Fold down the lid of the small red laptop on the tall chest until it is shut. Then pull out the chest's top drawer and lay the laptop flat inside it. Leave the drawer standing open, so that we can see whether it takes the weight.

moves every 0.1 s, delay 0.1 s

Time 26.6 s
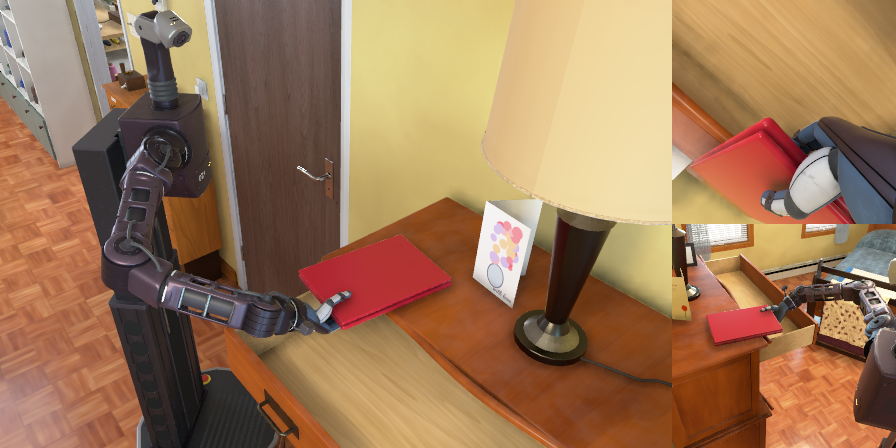C534 R505693466578483560514598510030t512518605i517561605m504560605r490562602l477563591e405658456

Rt500506500m500495500r500496500l500495500
Rt500500499i500496501m500495500r500496500l500495500
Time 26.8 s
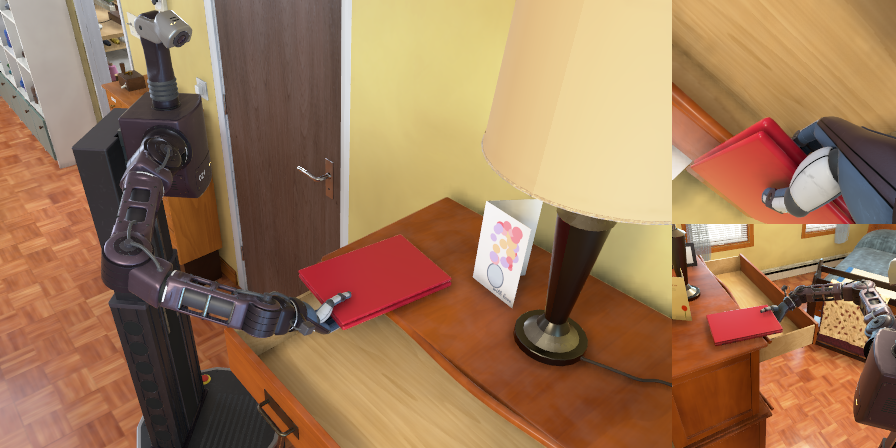C534 R505693466578483560514598510023t513521605i517558605m504557605r490559602l477559591e405658456

Rt500499500m500495500r500496500l500495500
Ri500495500m500499500r500496500
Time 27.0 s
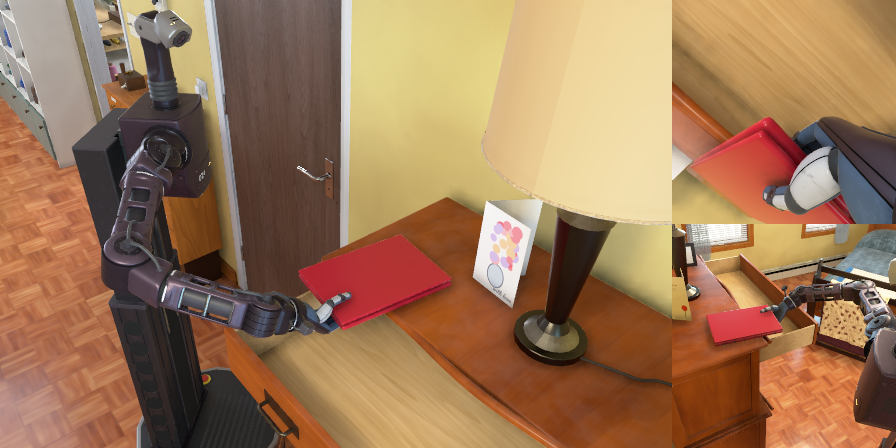C534 R505693466578483560514598510021t513522605i517556605m504555606r490557602l477557592e404658456

R500499501i500493499r500496500l500496500
Ri500493499r500496500l500496500
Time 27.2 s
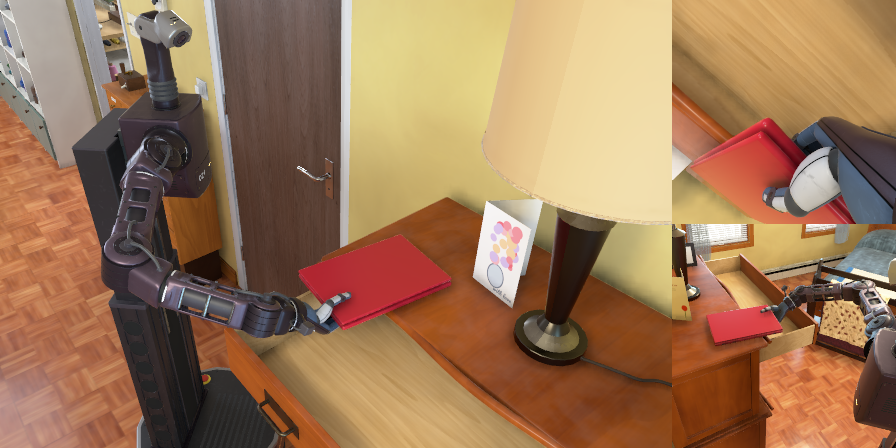C534 R505693466578483560514598510021t512521605i517554606m504553606r490554602l477554591e404658456

Rt501510498m500496499r500493500l500495500
Rt502524492i500488495m500492497r500498499
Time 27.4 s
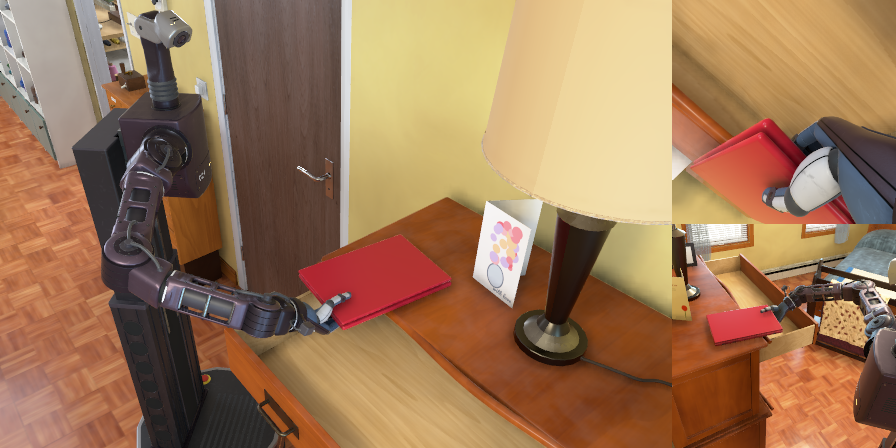C534 R505693466578483560514598510020t512520605i518553606m504554606r490553602l477552592e405658456

Rt504536483i499481491m500489495r500495498
Rt505538481i499479490m500489495r501493497
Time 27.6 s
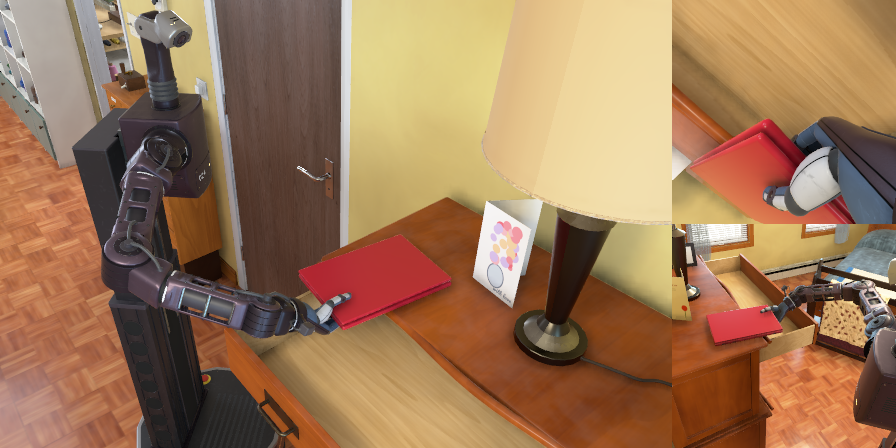C534 R505693466578483560514599510017t512523604i518552606m504552605r489552602l477550592e404658456

Ri499478490m500488495r501494498l501497499
hold
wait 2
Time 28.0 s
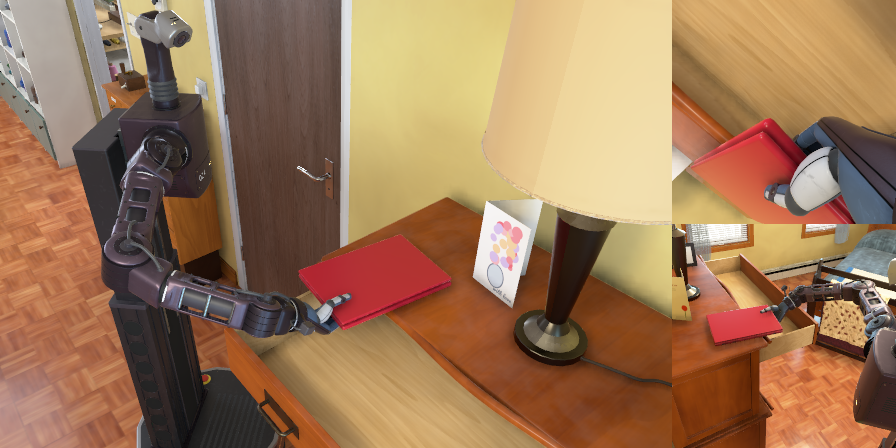C534 R505693466578483560514599510016t512524604i516552605m503552605r490552602l477549592e404658456

hold
hold
hold
R498498502
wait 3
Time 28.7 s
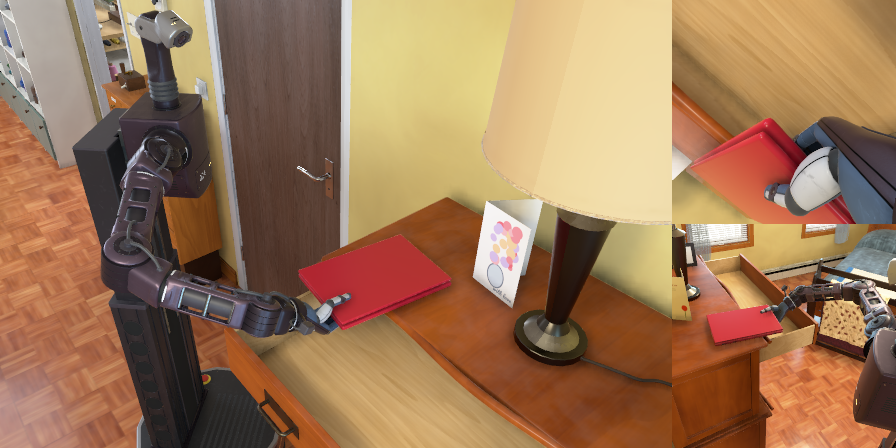C534 R505693466578483560514599510015t512524604i516552605m503552605r490552602l477550592e404658456

R499493502503499498500
R498487501504499496500
R498482501505500494500
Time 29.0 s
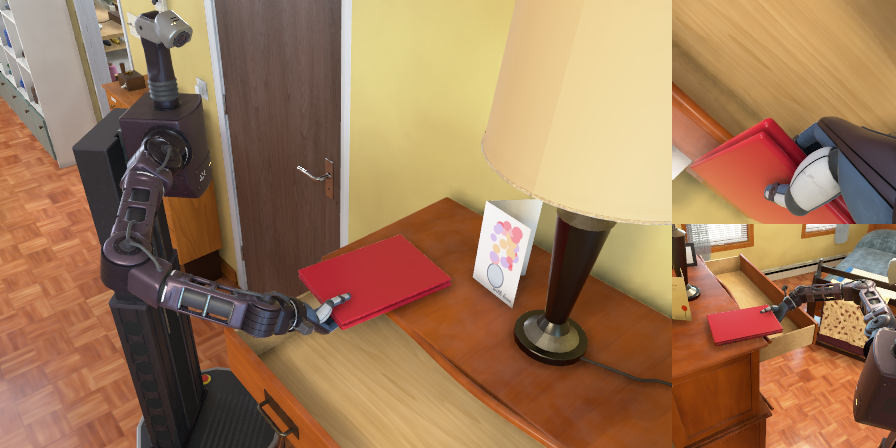C534 R505693466578482560515598510016t512524604i516552605m503552605r490552602l477550592e404658456

R497479501506500493500
R498480502506500493500
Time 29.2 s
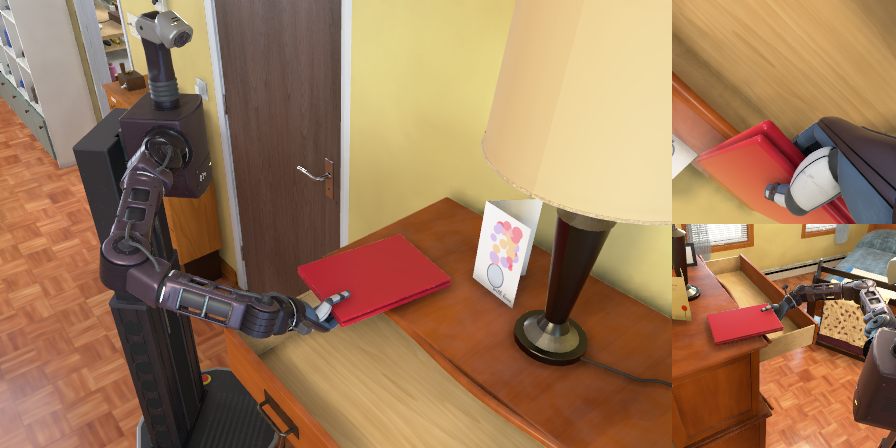C534 R505690465577479560517598513016t513525604i516553606m502553605r490552602l477549592e403657455

R498481502506500494500t503535482i500476489m501486494l500498500
R499487502
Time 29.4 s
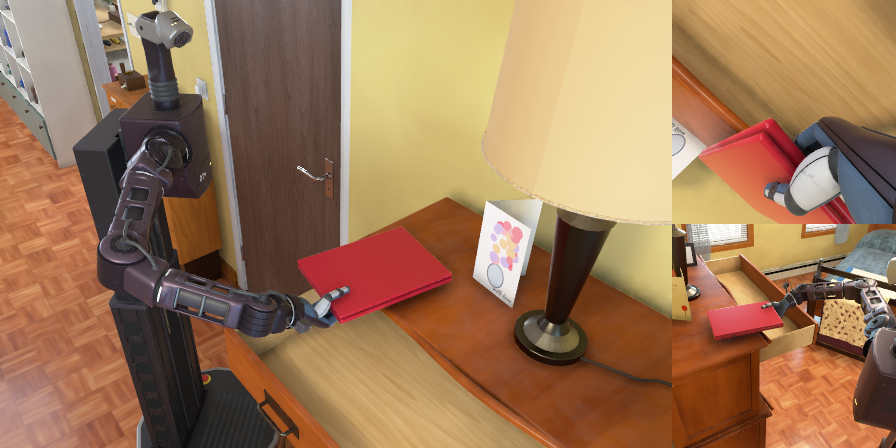C534 R504687465576474560521597515016t513525604i516553606m502553605r490552602l477549591e402656455

R500492502503500497500
hold
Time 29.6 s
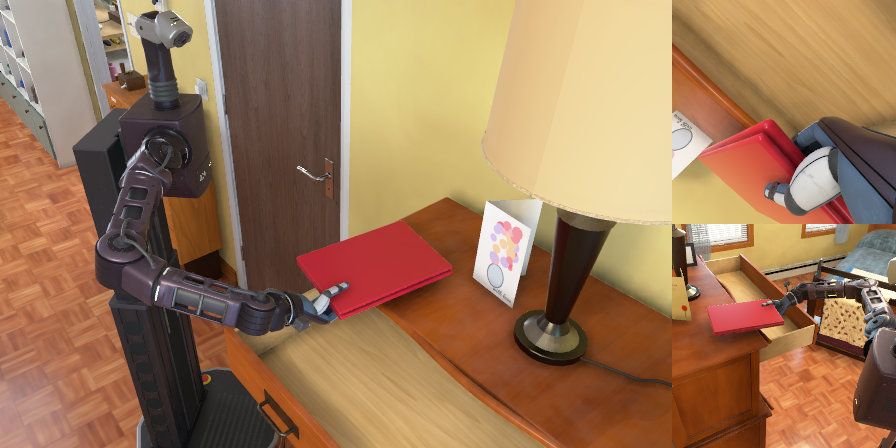C534 R504684465576472559523596517016t513525604i518553605m502553605r490552602l476549592e402656455

R499497503503500497500i498476490l501497499
R499496503504500497500
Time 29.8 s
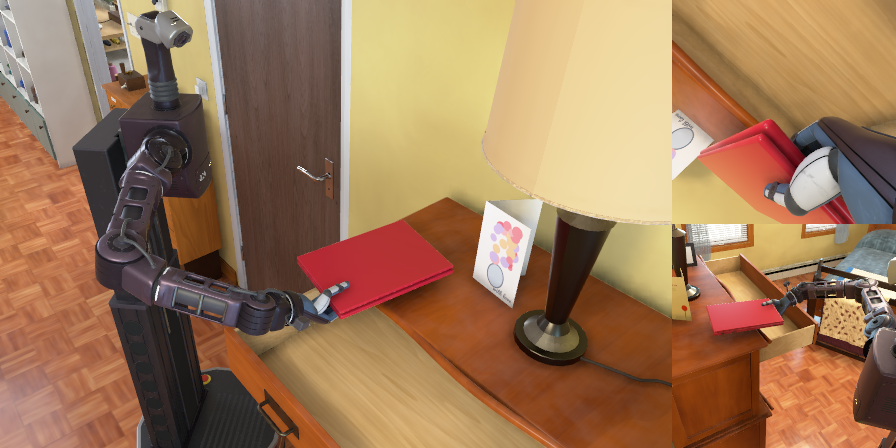C534 R504684465576472559523596517016t513525604i519553605m502553605r490552602l476549592e402656455

hold
R499497503503500497500
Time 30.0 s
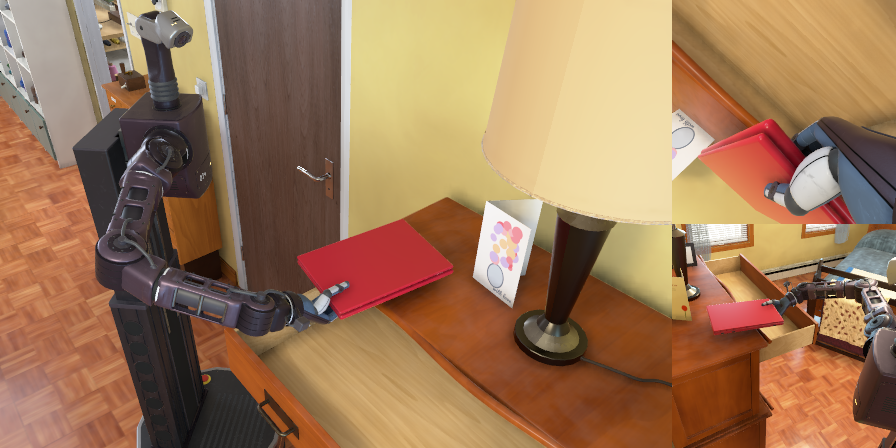C534 R504684465576471559523596517016t513525604i518553606m502553605r490552602l477549592e402656455

hold
R499497502
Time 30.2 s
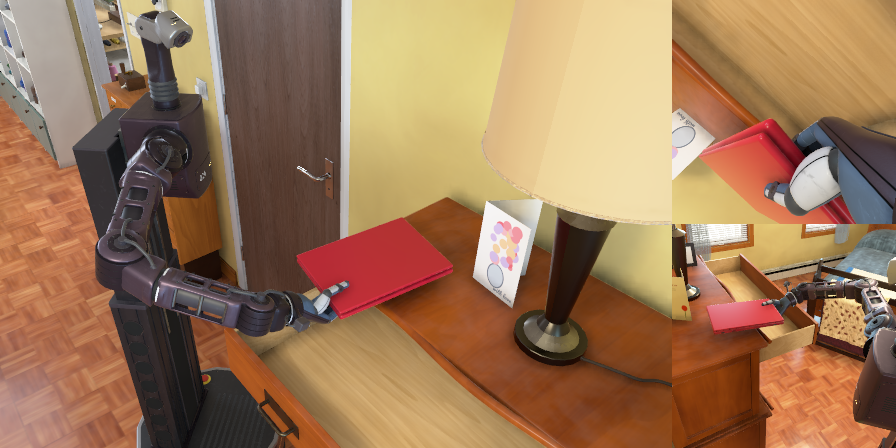C534 R504684465575470558524595518016t513525604i517554606m502553605r490552602l476549592e402656455

R499496502503500498500
hold
Rt502534483i500475489m502486494
